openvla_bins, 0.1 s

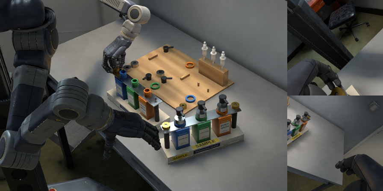R -34 126 1084, 7 77 63, 92 -29 26, 96, tips 15 -12 123, 21 106 124, 4 106 125, -13 107 122, -28 104 102. L -110 -111 1770, 7 77 63, 90 -32 30, 28, tips 17 -26 124, 24 -68 125, 6 -69 125, -10 -40 63, -21 -39 56. Base. Camera 1160, -7 -77 -63

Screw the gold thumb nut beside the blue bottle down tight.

128 128 128 128 128 128 255 128 128 128 128 128 128 128 128 128 128 128 128 128 128 128 128 128 128 126 100 105 73 127 128 128 128 128 128 128 129 128 128 128 130 128 128 130 128 128 128
